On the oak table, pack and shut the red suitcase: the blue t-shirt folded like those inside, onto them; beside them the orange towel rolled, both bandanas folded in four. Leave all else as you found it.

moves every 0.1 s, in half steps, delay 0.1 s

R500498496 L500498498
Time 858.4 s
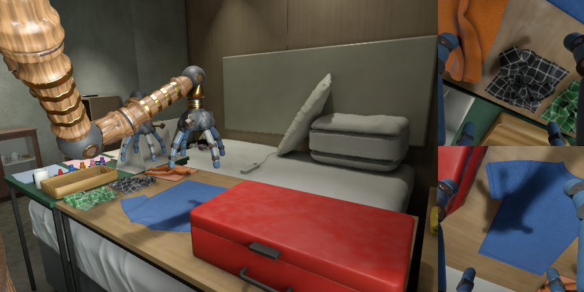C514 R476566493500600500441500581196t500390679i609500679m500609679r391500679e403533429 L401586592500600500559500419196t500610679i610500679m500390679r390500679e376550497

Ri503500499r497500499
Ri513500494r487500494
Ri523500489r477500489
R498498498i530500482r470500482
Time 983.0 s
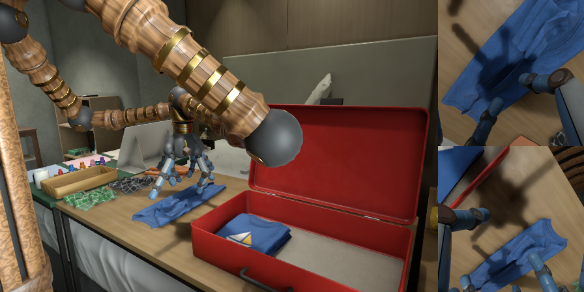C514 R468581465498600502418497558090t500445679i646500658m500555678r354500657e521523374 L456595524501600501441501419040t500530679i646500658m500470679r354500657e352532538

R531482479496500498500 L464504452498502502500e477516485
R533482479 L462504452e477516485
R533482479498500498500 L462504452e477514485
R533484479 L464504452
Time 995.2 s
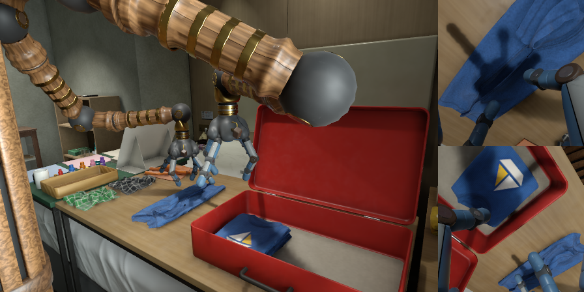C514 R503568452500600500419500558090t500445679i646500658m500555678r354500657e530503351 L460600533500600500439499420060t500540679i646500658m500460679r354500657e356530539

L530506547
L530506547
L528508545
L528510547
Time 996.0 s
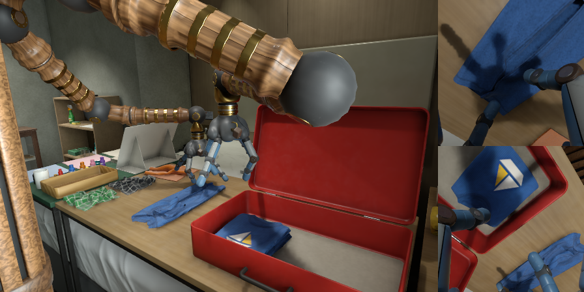C514 R503568452500600500419500558090t500445679i646500658m500555678r354500657e530503351 L474607554499600500439499420060t500540679i646500658m500460679r354500657e371523543

L515536523
L509536516
L505530512
L502524508
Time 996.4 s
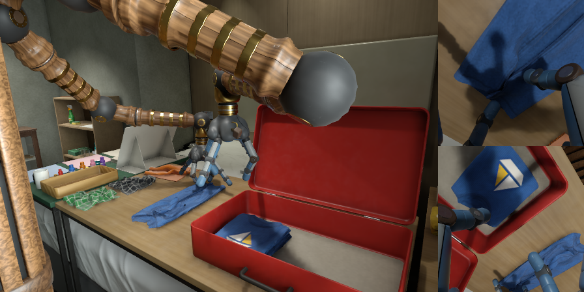C514 R503568452500600500419500558090t500445679i646500658m500555678r354500657e530503351 L477615558500600500439499420060t500540679i646500658m500460679r354500657e376523541

L502516504
L500508502
hold
hold
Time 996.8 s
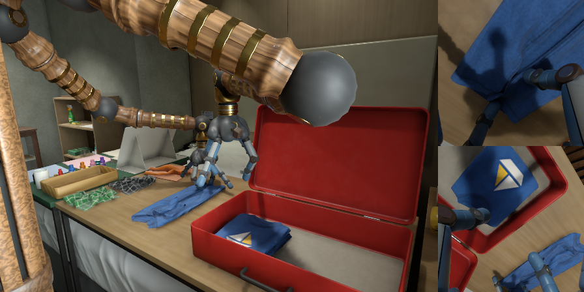C514 R503568452500600500419500558090t500445679i646500658m500555678r354500657e530503351 L478617559500600500439500420060t500540679i646500658m500461679r354500657e377523540

hold
L496500500
L496502500
L498502500
L498502498
L496504498
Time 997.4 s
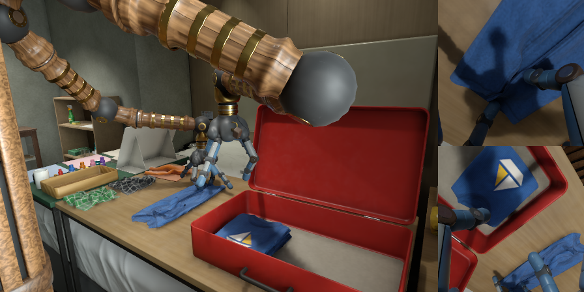C514 R503568452500600500419500558090t500445679i646500658m500555678r354500657e530503351 L478618559500600500439500420060t500540679i646500658m500461679r354500657e377523540

L496504500
hold
L498502500
Lm500499500
hold
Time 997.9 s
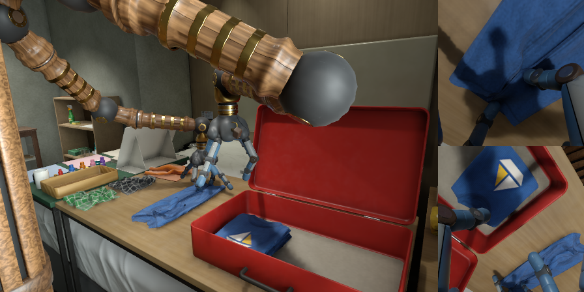C514 R503568452500600500419500558090t500445679i646500658m500555678r354500657e530503351 L478618559500600500439500420059t500540679i646500658m500461678r354500657e377524540

Lm500499500
hold
hold
Lm500499500
L496502500
Lm500498501
hold
hold
L496504500t500501500
hold
L496502500
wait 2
Lt500497500m500502501
L494502498t500496500m500504500
L494502496t500496500m500504500
